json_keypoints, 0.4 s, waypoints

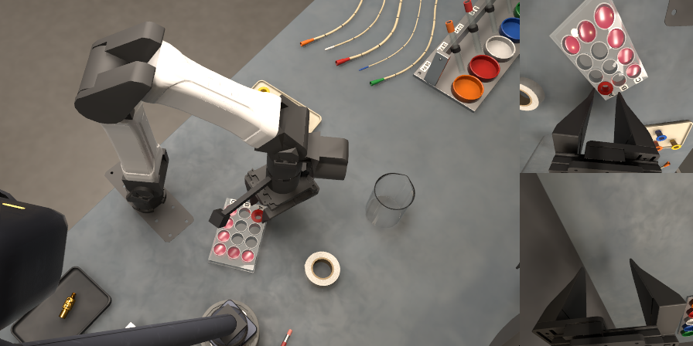R 397 -296 115, 0 1 -100, -2 100 1, 75. L 183 120 38, 0 2 -100, 23 97 2, 37. Camera -65 -141 909, 31 32 -89, 72 -69 0
{"right": {"points": [397.3, -298.0, 235.1, 398.3, -343.7, 114.4, 396.1, -248.8, 115.8]}, "left": {"points": [183.5, 117.1, 157.6, 190.0, 147.5, 38.2, 176.8, 91.7, 37.1]}}

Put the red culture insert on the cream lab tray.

{"left": {"points": [179.9, 118.0, 149.6, 187.0, 147.1, 29.9, 174.4, 91.1, 29.3]}}
